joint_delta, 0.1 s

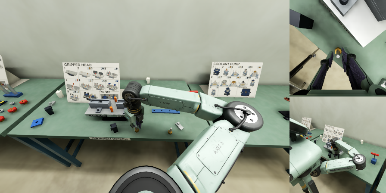R joints 59 98 -78 137 -76 92 34, 544 59 52, 0 0 -100, 71 -71 0, 26. Torso joints 621. Base. Head 1 41. Camera 240 2 539, 76 2 -65, 2 -100 0

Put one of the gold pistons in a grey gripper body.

R500500499500500500500474 B500500500
